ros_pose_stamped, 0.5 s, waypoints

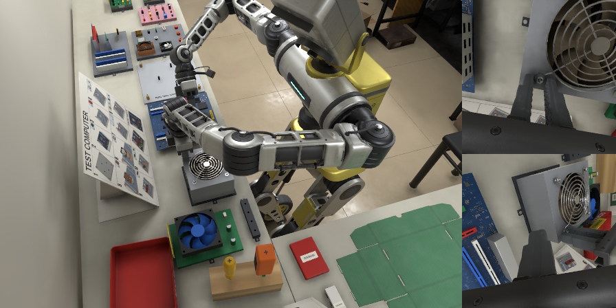R 345 -224 145, 7 70 -71, 8 70 71, 0. L 420 -116 106, 0 0 -100, 11 99 0, 15. Base. Camera 533 565 996, -23 -56 -80, -92 38 -1
right_pose: {position: {x: 0.3451, y: -0.2235, z: 0.1450}, orientation: {x: 0.049, y: 0.923, z: 0.382, w: 0.020}}
right_gripper: {position: 0.0000}
left_pose: {position: {x: 0.4196, y: -0.1161, z: 0.1061}, orientation: {x: 0.055, y: 0.998, z: -0.002, w: 0.001}}
left_gripper: {position: 0.0153}
base: {forward: 0.0000, left: 0.0000, turn_left: 0.000}

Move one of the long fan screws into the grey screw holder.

left_pose: {position: {x: 0.4192, y: -0.1167, z: 0.1049}, orientation: {x: 0.055, y: 0.998, z: -0.003, w: 0.002}}
left_gripper: {position: 0.0003}
